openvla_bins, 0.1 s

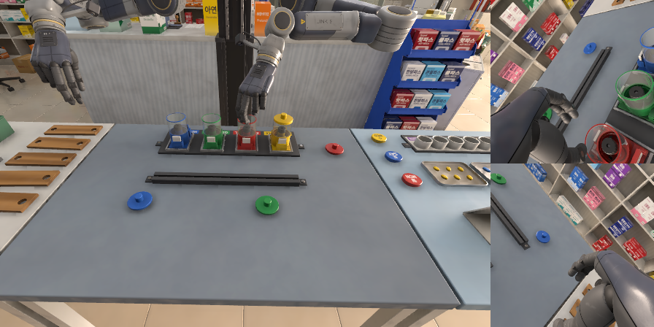R -429 -183 586, -1 77 64, 33 61 -72, 66, tips 15 6 124, 24 87 125, 6 87 125, -10 40 66, -22 39 60. L 13 -139 654, -2 77 64, 51 -54 67, 39, tips 15 -21 124, 24 -75 125, 6 -76 125, -10 -40 65, -21 -39 59. Base. Camera 445, 2 -77 -64

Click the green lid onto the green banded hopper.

128 128 128 128 128 128 177 128 128 128 128 128 128 128 128 128 128 128 128 128 128 128 131 141 115 128 128 128 49 127 133 129 128 127 128 128 127 129 128 128 129 128 128 129 128 128 128
